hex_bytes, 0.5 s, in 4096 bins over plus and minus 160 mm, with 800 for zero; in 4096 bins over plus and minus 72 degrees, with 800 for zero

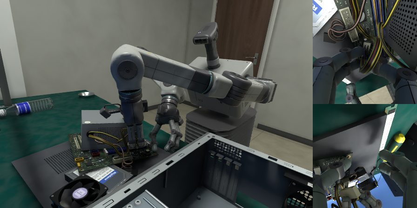R 34 309 500, -14 71 -69, 71 -41 -57, 44, tips 0 -31 145, 12 30 147, -12 30 146. L -49 276 477, 7 97 21, -24 -19 95, 4, tips 0 11 144, 12 -10 145, -12 -12 146. Camera 355, 2 31 95, 100 -5 0

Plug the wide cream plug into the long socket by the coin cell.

8028048038008008009B98008027F48008008008008008007F97CA8398518F16FEFFF800800800800800800800800800
